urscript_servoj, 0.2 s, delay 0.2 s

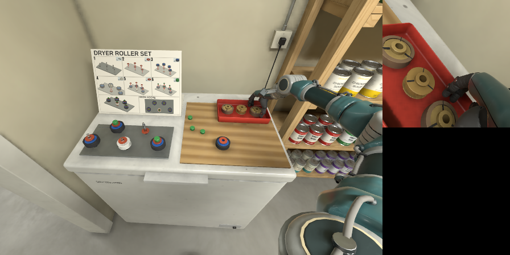R joints 63 81 -74 67 96 -42 -9, 535 -598 40, 0 0 -100, 99 -14 0, 71, tips 15 4 125, 24 90 126, 6 90 126, -10 40 65, -22 39 59. Torso joints 681. Base. Head -26 46. Camera 125 -43 553, 62 -31 -72, -45 -90 0
servoj([1.0971, 1.4082, -1.2879, 1.1699, 1.6730, -0.7273, -0.1599])
rq_move(67)
set_thumb([0.015, 0.004, 0.125])
set_index([0.024, 0.090, 0.126])
set_middle([0.006, 0.090, 0.126])
set_ring([-0.010, 0.040, 0.065])
set_little([-0.022, 0.039, 0.059])
set_torso([0.681])
set_base([0.000, 0.000, 0.0000])
set_head([-0.4613, 0.8008])

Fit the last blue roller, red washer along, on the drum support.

servoj([1.1392, 1.5166, -1.2550, 1.4344, 1.5171, -0.8041, 0.0769])
rq_move(66)
set_ring([-0.010, 0.040, 0.066])
set_base([0.000, 0.000, -0.0001])
